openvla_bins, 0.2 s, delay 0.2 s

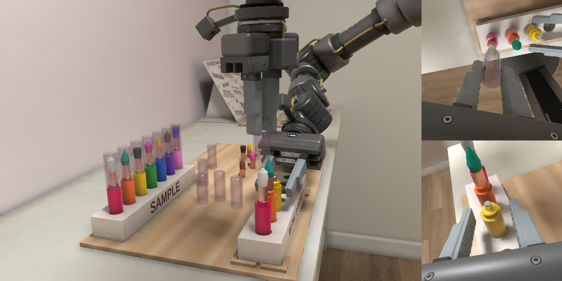R 108 76 627, -44 62 -66, -86 -8 50, 42. L 71 -23 519, 4 97 24, 71 -20 68, 23. Base. Camera 315, -4 -97 -24

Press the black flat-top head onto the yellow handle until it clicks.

127 115 139 138 137 118 97 128 128 128 128 128 128 45 128 128 128
